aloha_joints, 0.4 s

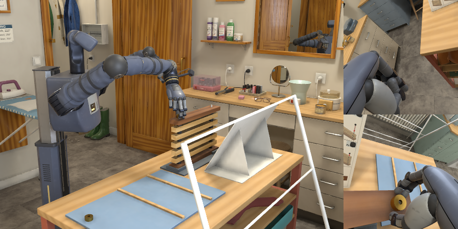R joints 124 19 -114 88 91 -102 122, 571 -148 257, 0 0 -100, 44 -90 0, 33, tips 14 23 124, 24 70 125, 7 71 126, -10 41 65, -21 39 60. L joints 69 97 -42 119 91 -77 23, 423 431 273, 3 0 -100, -100 3 -3, 0, tips 21 -44 80, 17 -47 124, 6 -44 74, -10 -40 66, -22 -39 60. Torso joints 676. Base. Camera 760 -1720 687, -14 96 -26, 99 14 0
[1.207, 1.698, -0.726, 2.069, 1.593, -1.343, 0.400, 0.00, 0.021, -0.044, 0.080, 0.017, -0.047, 0.124, 0.006, -0.044, 0.074, -0.010, -0.040, 0.066, -0.022, -0.039, 0.060, 2.168, 0.338, -1.992, 1.537, 1.595, -1.776, 2.129, 0.34, 0.014, 0.023, 0.124, 0.024, 0.070, 0.125, 0.007, 0.071, 0.126, -0.010, 0.041, 0.065, -0.021, 0.039, 0.060, 0.676, 0.000, 0.000, 0.000]

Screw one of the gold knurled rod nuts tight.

[1.207, 1.699, -0.726, 2.069, 1.594, -1.342, 0.400, 0.00, 0.021, -0.044, 0.080, 0.017, -0.049, 0.125, 0.006, -0.043, 0.075, -0.010, -0.040, 0.066, -0.022, -0.039, 0.060, 2.164, 0.602, -1.908, 1.799, 1.395, -1.423, 1.518, 0.34, 0.015, 0.022, 0.124, 0.024, 0.070, 0.125, 0.007, 0.071, 0.126, -0.010, 0.041, 0.066, -0.021, 0.039, 0.060, 0.676, 0.000, 0.000, 0.000]
